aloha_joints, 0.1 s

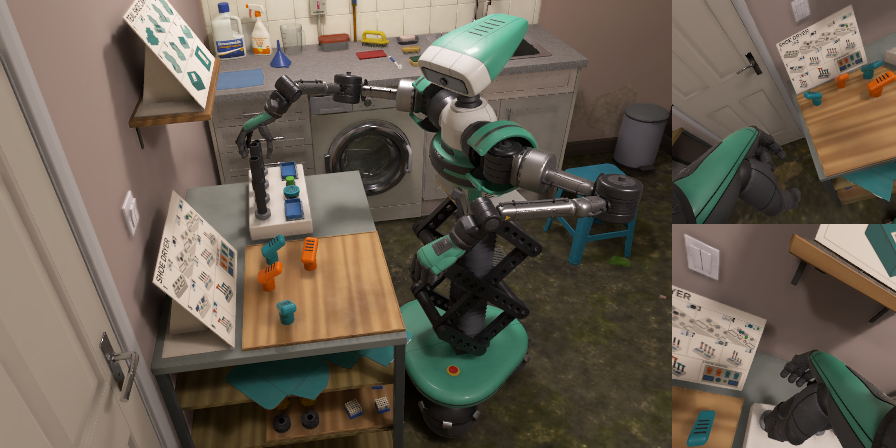R joints 100 34 -72 81 57 -88 71, 648 -153 330, 9 16 -98, 91 -42 2, 60, tips 15 9 124, 21 84 125, 4 84 125, -12 85 122, -28 87 110. L joints 94 124 -80 130 101 -56 10, 336 422 231, 1 -20 -98, -100 -3 0, 29, tips 15 -16 125, 15 -77 126, 7 -44 74, -10 -41 66, -21 -39 59. Torso joints 259. Base. Camera 766 1347 1118, -18 -79 -58, -96 27 -6
[1.635, 2.168, -1.405, 2.269, 1.770, -0.985, 0.178, 0.30, 0.015, -0.016, 0.125, 0.015, -0.077, 0.126, 0.007, -0.044, 0.074, -0.010, -0.041, 0.066, -0.021, -0.039, 0.059, 1.741, 0.590, -1.252, 1.410, 0.993, -1.533, 1.233, 0.63, 0.015, 0.009, 0.124, 0.021, 0.084, 0.125, 0.004, 0.084, 0.125, -0.012, 0.085, 0.122, -0.028, 0.087, 0.110, 0.259, 0.000, 0.000, 0.000]

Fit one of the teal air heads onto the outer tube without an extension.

[1.635, 2.168, -1.405, 2.269, 1.771, -0.985, 0.178, 0.31, 0.015, -0.016, 0.125, 0.015, -0.077, 0.126, 0.007, -0.044, 0.074, -0.010, -0.041, 0.066, -0.022, -0.039, 0.059, 1.746, 0.480, -1.297, 1.383, 0.927, -1.601, 1.476, 0.63, 0.015, 0.009, 0.124, 0.021, 0.085, 0.125, 0.004, 0.085, 0.125, -0.012, 0.085, 0.122, -0.027, 0.087, 0.110, 0.259, 0.000, 0.000, -0.001]
